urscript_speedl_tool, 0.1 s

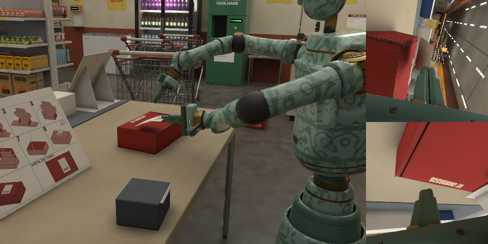R -113 350 1448, -55 81 -17, 29 0 -96, 0. L -57 364 1219, -93 9 36, -8 -100 4, 0. Base. Camera 502, 1 29 96, 100 -2 0

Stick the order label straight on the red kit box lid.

speedl(in_tool([0.000, 0.000, 0.000, 0.00, 0.00, 0.00]), a=5) # right
rq_move(255) # right
speedl(in_tool([-0.253, 0.011, 0.144, 0.03, -0.10, 0.02]), a=5) # left
rq_move(255) # left
set_base([0.000, 0.000, 0.00])
